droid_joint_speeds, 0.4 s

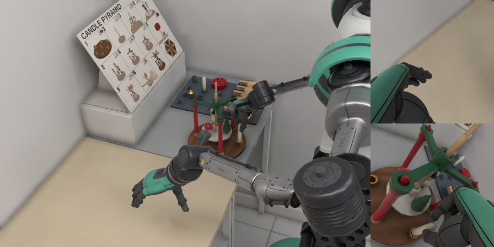R joints 2 26 -46 116 -18 -98 88, 342 -139 97, 0 0 -100, 74 -68 0, 2, tips 15 33 124, 16 56 126, 7 45 63, -10 43 56, -22 42 51. L joints 63 92 -86 122 49 -41 49, 406 358 227, -1 0 -100, -100 0 1, 96, tips 15 12 123, 21 -106 124, 4 -106 125, -13 -107 122, -28 -104 102. Torso joints 441. Base. Camera 45 1028 1075, 31 -72 -62, -93 -35 -6

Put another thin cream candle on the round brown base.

[0.00, -0.01, -0.01, -0.07, -0.02, 0.05, 0.02, 1.00, 0.000, 0.000, 0.000, 0.000, 0.000, 0.000, 0.000, 0.000, 0.000, 0.000, 0.000, 0.000, 0.000, 0.000, 0.000, 0.00, 0.00, 0.00, 0.00, 0.00, 0.00, 0.00, 0.00, 0.000, 0.000, 0.000, 0.000, 0.000, 0.000, 0.000, 0.000, 0.000, 0.000, 0.000, 0.000, 0.000, 0.000, 0.000, 0.000, 0.000, 0.000, 0.000]
